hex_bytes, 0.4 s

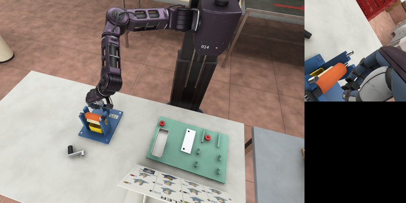R -232 666 467, 1 99 14, -100 1 1, 14, tips 13 26 104, 18 52 105, 3 52 105, -11 46 102, -23 48 92. Base. Camera 860, 2 80 60, 100 -3 0

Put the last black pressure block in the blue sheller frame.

814B3B854864803ABCFF67F57BF811804815807800800800800800800800800800800800800
